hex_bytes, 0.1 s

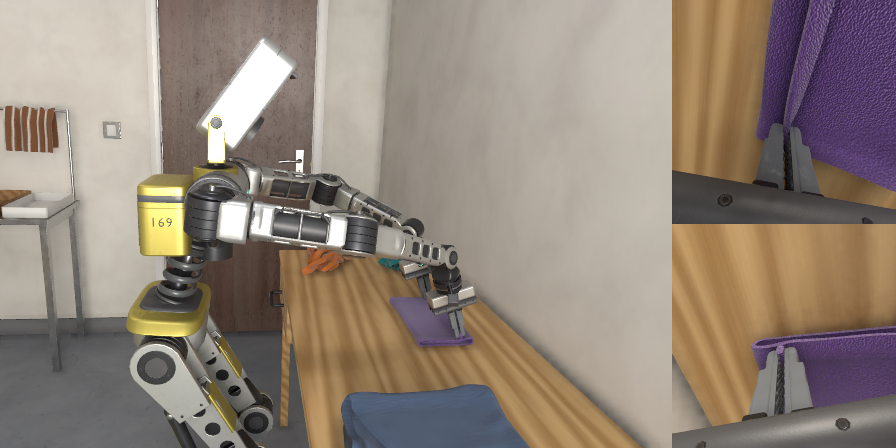R 340 559 1183, 31 95 5, -94 31 -14, 4. L 302 560 1431, 31 95 5, -94 31 -15, 4. Base. Camera 1363, 1 24 97, 100 -5 0

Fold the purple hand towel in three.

800800800800800800FFF8047FF7FC800800800F9B800800800
